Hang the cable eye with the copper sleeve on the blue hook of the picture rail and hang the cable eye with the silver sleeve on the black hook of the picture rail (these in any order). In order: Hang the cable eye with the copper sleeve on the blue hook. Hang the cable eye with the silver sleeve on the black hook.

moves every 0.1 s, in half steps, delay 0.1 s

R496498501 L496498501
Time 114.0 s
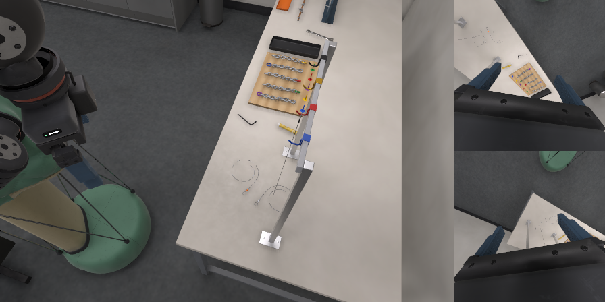C558 R448594307500600500459500591110e349569234 L480608456500600500459500591110e376575526

R496500501 L496502501
R496512501e512512503 L497514502e511522494
R497528502e512530503 L497530502e511538494
R497542502e514540502 L497542502e511548494
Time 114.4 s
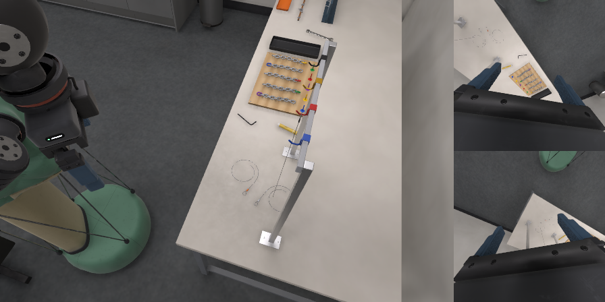C558 R448596307500600500459500591110e349571234 L480611456500600500459500591110e376576526

R497548502e514542499 L497546502e512550496
R496546501e513542500 L496546501e510550497
R496542501e513542500 L496542501e512548496
R494536502e512538503 L494536502e511546494
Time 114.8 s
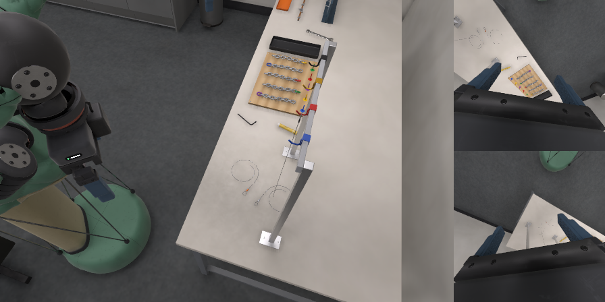C558 R449607307500600500459500591110e349580234 L481622456500600500459500591110e377586526

R494534502e512536503 L494534502e511544494
R496534501e512536503 L496536501e512544493
R497534502e512536503 L498536501e512544493
R497528502e512532506 L498528501e510540490
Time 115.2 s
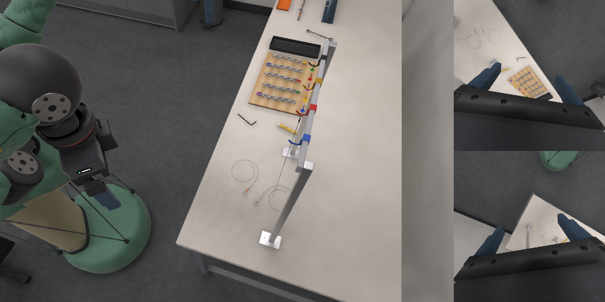C558 R448615307500600500459500591110e349589234 L480630456500600500459500591110e377595526

R496514501e512522506 L496512501e510528490
hold
R496496501 L496496501
hold
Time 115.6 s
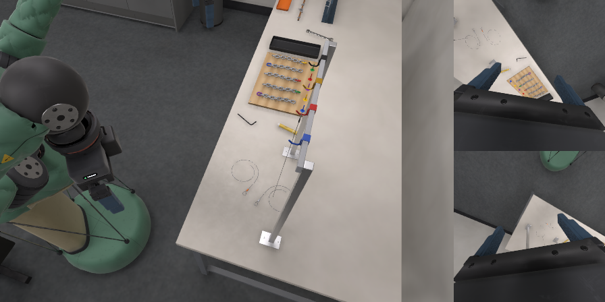C558 R448618307500600500459500591110e349594234 L480633456500600500459500591110e376600525

hold
R503508508
R512522516
R523542528500498500500
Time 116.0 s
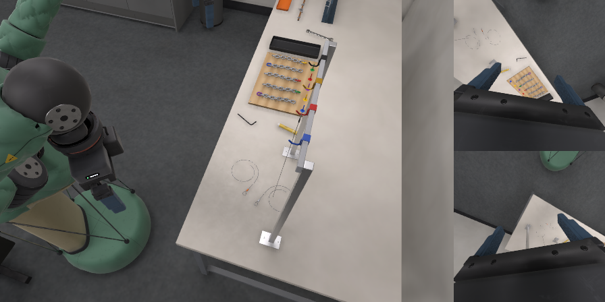C558 R449620308500600500459500591110e350594234 L480633456500600500459500591110e377600525

R532560539500496500460
R538574547500492500460e566494511
R542578549500490500460
R541580552502490499460
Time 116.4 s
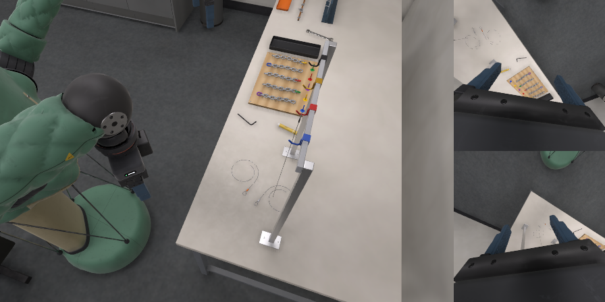C558 R457634316499600500456500590070e359594235 L481633456500600500459500591110e377600525

R541578552500490497464
R542578549500490497500e581496521
R542578549502490499500e583494527
R541580552502490499500
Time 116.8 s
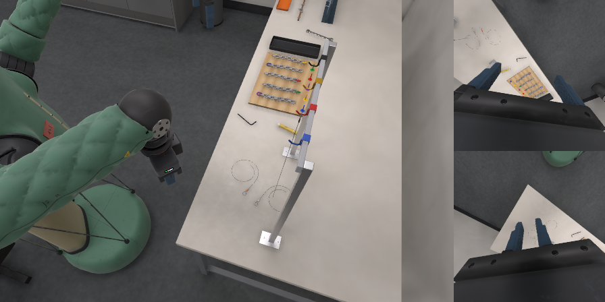C558 R467652327500600500449500586026e374593238 L480633456500600500459500591110e377600525

R543578550502490499500
R544580549502490499500
R544580549502490499500
R543578550500490497500e590498550
